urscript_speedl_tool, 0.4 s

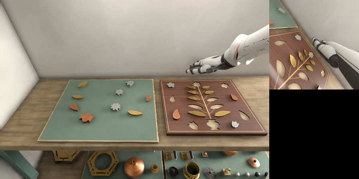R 343 533 648, 16 99 3, -27 1 96, 43, tips 87 144 106, 37 201 140, 6 215 148, -25 196 149, -58 165 130. Base. Camera 605, -2 65 76, 100 4 0

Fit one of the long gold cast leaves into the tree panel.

speedl(in_tool([0.000, 0.000, 0.000, 0.00, 0.00, 0.00]), a=5)
rq_move(255)
set_thumb([-0.060, -0.131, 0.051])
set_index([-0.035, -0.282, 0.103])
set_middle([0.003, -0.351, -0.034])
set_ring([0.019, -0.305, -0.004])
set_little([0.041, -0.202, 0.021])
set_base([0.000, 0.000, 0.000])
